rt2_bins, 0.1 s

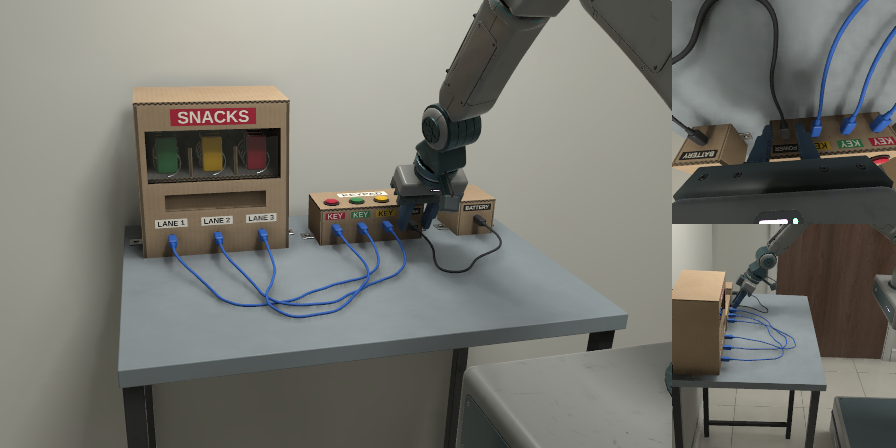R 751 28 41, 50 0 -86, 0 100 0, 32. Camera -286 460 441, 90 -26 -34, -26 -96 3

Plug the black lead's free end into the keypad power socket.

0 126 129 132 128 128 128 181
